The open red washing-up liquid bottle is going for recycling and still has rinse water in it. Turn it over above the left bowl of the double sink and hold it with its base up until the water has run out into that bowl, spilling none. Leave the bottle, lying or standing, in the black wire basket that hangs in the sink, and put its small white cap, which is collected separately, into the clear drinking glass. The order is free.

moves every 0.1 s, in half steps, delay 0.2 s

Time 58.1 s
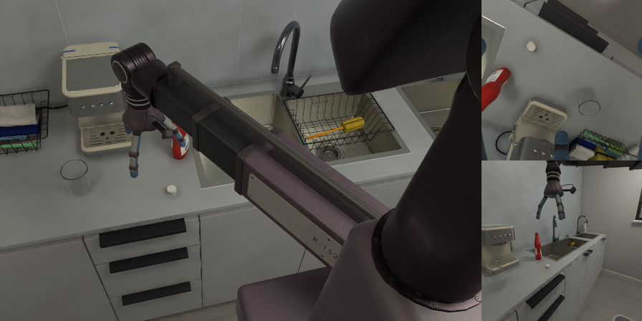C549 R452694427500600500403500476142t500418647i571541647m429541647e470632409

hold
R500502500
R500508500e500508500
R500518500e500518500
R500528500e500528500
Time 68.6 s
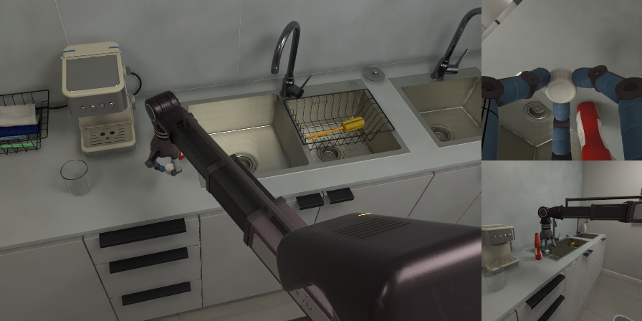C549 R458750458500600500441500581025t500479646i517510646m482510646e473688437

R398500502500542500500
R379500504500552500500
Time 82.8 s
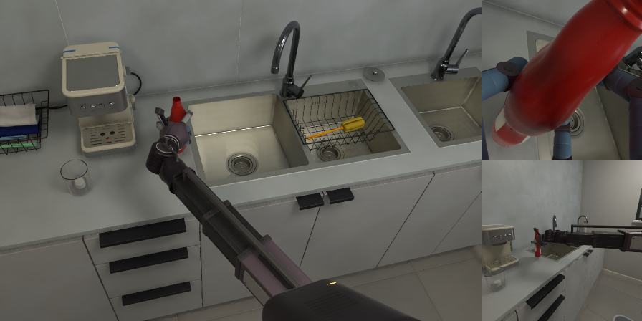C549 R465744501516534593599500483048t500457646i524515645m478514644e471723424

hold
R513502507499494502500i493483494m504488497
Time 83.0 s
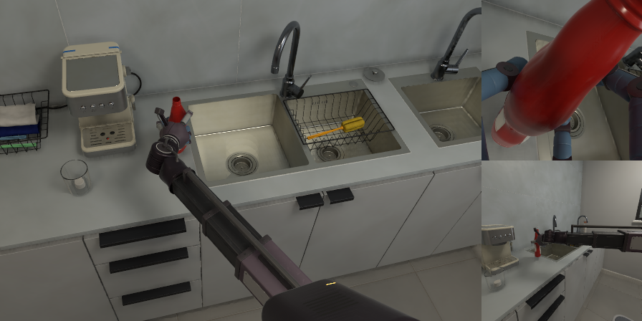C549 R465744501516534593599500483049t500457646i524515645m478513644e471723424

R529502516498488508500
R545502526499480520500
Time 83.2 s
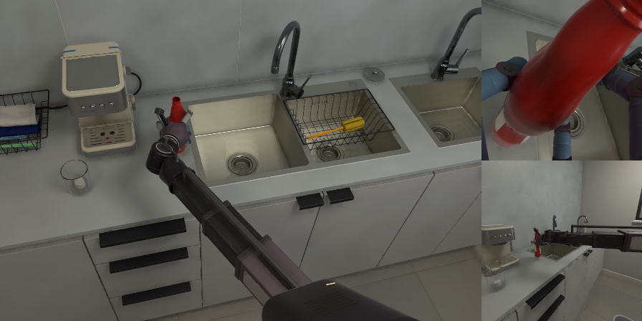C549 R465744501516534593599500483049t500457646i524515645m478513644e471723424

R552502532500476533500m503488497
R551502534499476545500
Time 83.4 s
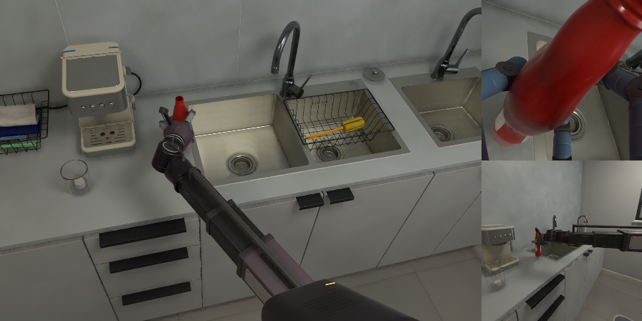C549 R469744503508535593599505490049t500457646i524514645m478513645e479723426

R547500533497478551500
R542500528494482554500i493484495m502487497
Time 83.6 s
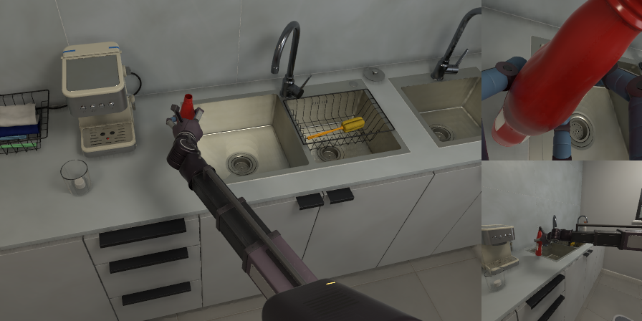C549 R472744506499535594599514496049t500457646i524514645m478513645e484722427

R541500523490484553500
R539500516489486551500
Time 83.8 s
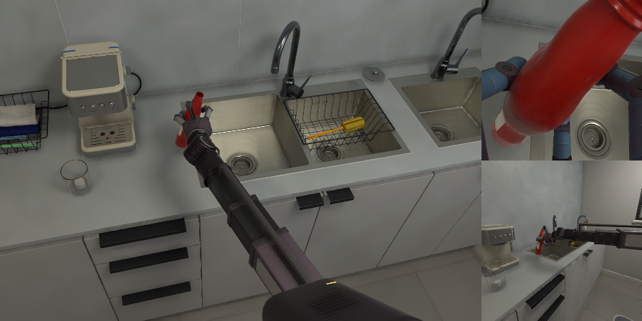C549 R477744509484535592594535503049t500457646i524514645m478513645e499723431

R534498513488486545500
R529500508485486542500
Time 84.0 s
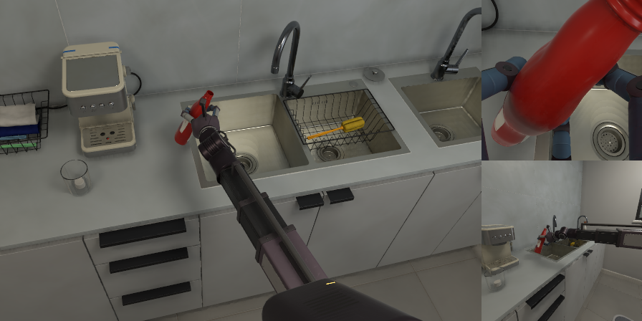C549 R480744511477536590589546505049t500457646i524514645m478513645e503723432

R526500505483486541500
R521498499478486544500
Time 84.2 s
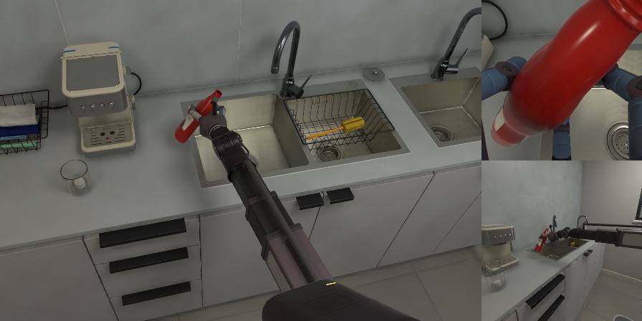C549 R483744512468535588581558507049t500457646i524514645m478513645e510723434

R514498493475488547500
R504498491470490550500
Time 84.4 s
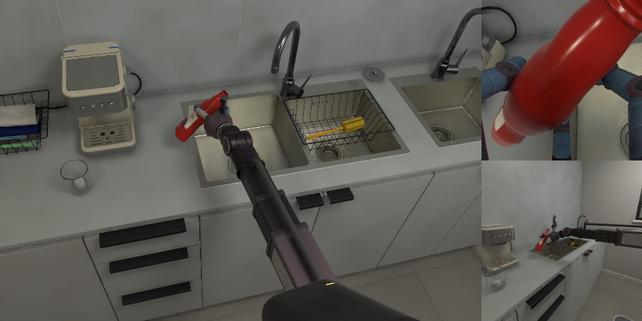C549 R485744512460535585572569506049t500457646i524514645m478513645e517723436

R495498488466494551500
R486498490464500551500
